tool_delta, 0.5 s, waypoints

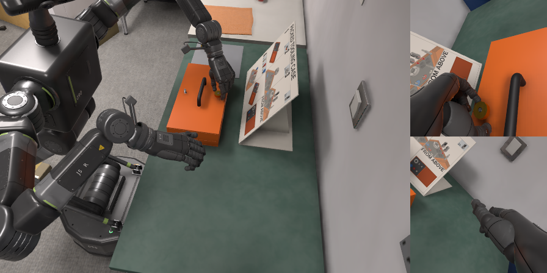R -61 670 475, 17 99 2, 98 -17 9, 0, tips 64 96 79, 23 77 104, 5 80 110, -13 75 105, -31 66 89. L 52 771 864, 0 100 0, -49 0 87, 24, tips 15 -20 124, 15 -74 126, 7 -43 74, -10 -40 66, -21 -39 60. Base. Camera 862, 0 77 64, 100 0 0

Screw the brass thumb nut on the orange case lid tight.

R500500500500500500500t499500500i500500500m500500500r500500500l500500500 L502500500500501433499t500500500i500500500m500500500r500500500l500500500 B500500500
